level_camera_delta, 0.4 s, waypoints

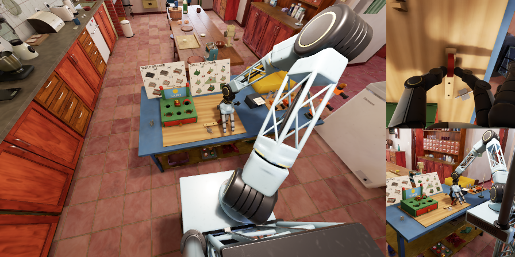R 230 790 645, 1 100 -1, 19 -1 -98, 13, tips 0 -19 176, 30 125 157, 0 17 179, -30 125 157. Base. Camera 860, 0 82 57, 100 0 0

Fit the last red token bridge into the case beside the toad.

R500497500500500500487t500507497i500490508m500489495r500491507 B500500500
